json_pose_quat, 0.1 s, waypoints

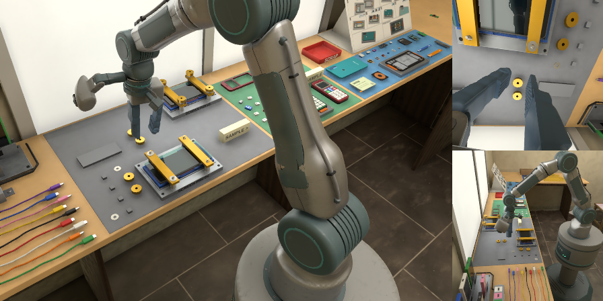R 558 -138 72, 5 7 -100, 54 84 8, 32. Base. Camera 22 474 760, 30 -67 -68, -88 -47 6
{"arm": {"position": [0.558, -0.138, 0.072], "rotation": [0.013, 0.283, 0.958, 0.040], "gripper": 0.032}, "base": [0.000, 0.000, 0.000]}

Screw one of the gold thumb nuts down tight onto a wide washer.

{"arm": {"position": [0.571, -0.142, 0.062], "rotation": [0.004, 0.134, 0.991, 0.020]}}
